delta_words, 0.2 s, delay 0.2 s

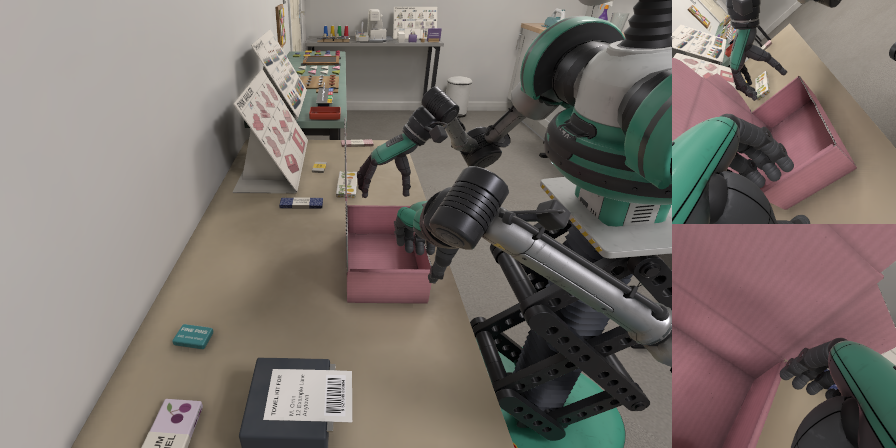R 114 438 813, 1 100 -1, -100 1 3, 80, tips 15 -1 125, 21 94 127, 4 93 126, -12 95 122, -27 91 108. L 142 370 467, -1 98 17, 1 17 -98, 39, tips 15 -20 124, 21 -74 125, 4 -74 125, -13 -75 121, -27 -77 110. Base. Camera 560, 0 55 84, 100 0 0

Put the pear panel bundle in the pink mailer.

R right 4 up 1 away 95 cw 1 open 4t500499500i500502498m500503500r500502499l499506497 L right 0 open 1t500500500i500500500m500500500l500500500 B500500500
